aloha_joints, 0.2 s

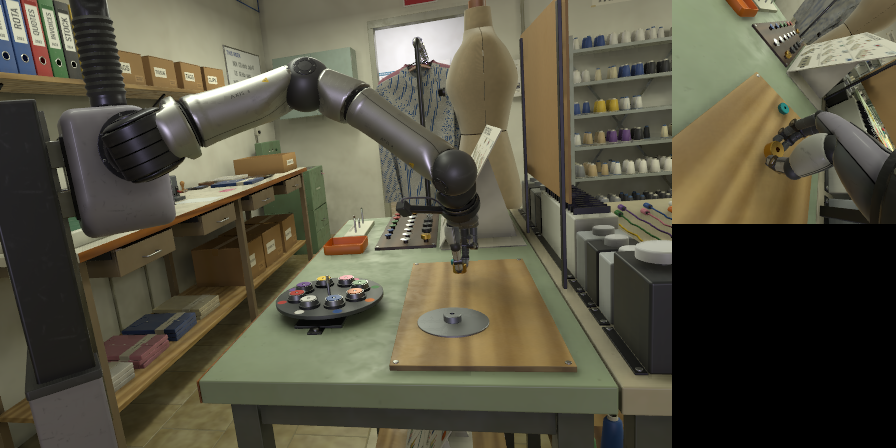R joints 109 8 -46 77 93 -68 -123, 528 -363 38, 0 0 -100, 79 61 0, 16, tips 13 25 104, 20 54 106, 5 53 106, -8 34 50. Torso joints 804. Base. Camera -76 -975 304, 49 85 -20, 85 -52 -11
[1.902, 0.145, -0.799, 1.351, 1.631, -1.184, -2.150, 0.19, 0.013, 0.025, 0.104, 0.020, 0.054, 0.106, 0.005, 0.053, 0.106, -0.008, 0.034, 0.050, 0.804, 0.000, 0.000, 0.000]

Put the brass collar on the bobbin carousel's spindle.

[2.046, 0.057, -0.838, 1.624, 1.609, -1.243, -2.301, 0.01, 0.015, 0.039, 0.100, 0.019, 0.047, 0.103, 0.005, 0.046, 0.103, -0.008, 0.034, 0.049, 0.805, 0.000, 0.000, 0.000]
